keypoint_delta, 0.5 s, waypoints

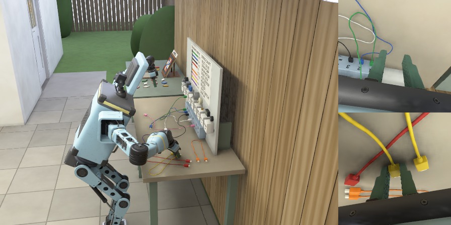R 56 1143 1877, 38 86 33, -66 0 75, 20. L -114 906 2592, 20 98 3, -15 0 99, 30. Base. Camera 1160, 0 41 91, 100 0 0

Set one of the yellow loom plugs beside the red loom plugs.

R501492497487500515513500485 L500500500 B500500500
